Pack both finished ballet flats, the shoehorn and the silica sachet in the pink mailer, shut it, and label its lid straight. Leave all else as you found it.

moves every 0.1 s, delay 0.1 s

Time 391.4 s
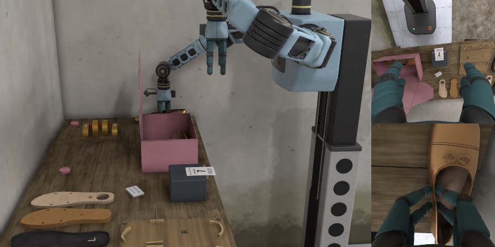C520 R475662736500600500487500599003t519491631i519510631m481511631r481491630e541568727 L523569578500600500498500400112t519566631i519434631m481434631r481566631e550537509

R503482499r500517491
R509466500
R519451501e527467527
R527440502e538464531
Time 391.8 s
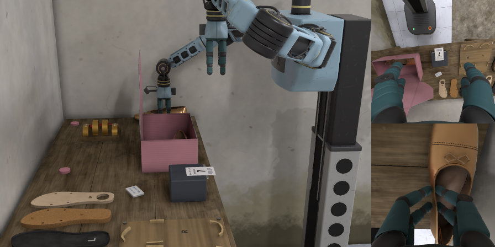C520 R476655736500600500487500599003t519491630i519510631m481511631r481492630e545562732 L523569578500600500498500400112t519566631i519434631m481434631r481566631e550537509

R533435502
R534436496500497499500
R532441485500492499500
R525454467500483499500
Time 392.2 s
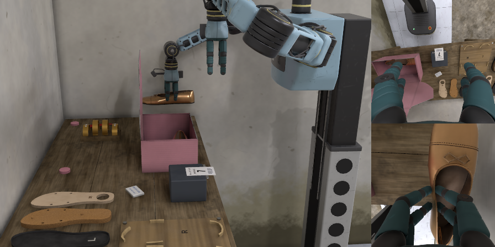C520 R486634737499600500485500599003t519491630i519510631m481511631r481492630e561553742 L524569578500600500498500400112t519566631i519434631m481434631r481566631e550536509

R516471450500474499500
R508486436500468499500
R504495430500465499500
R503498427500463500500e476492489
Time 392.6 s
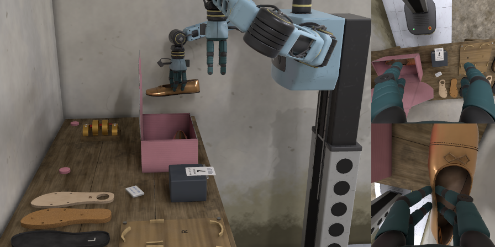C520 R492625721500600500458500591003t519491630i519510631m481511631r481492630e562552742 L523569578500600500498500400112t519566631i519434631m481434631r481566631e550537509

R503499427500463500500
R501499427500463500500
R499499427500463500500
R495501427499463500500
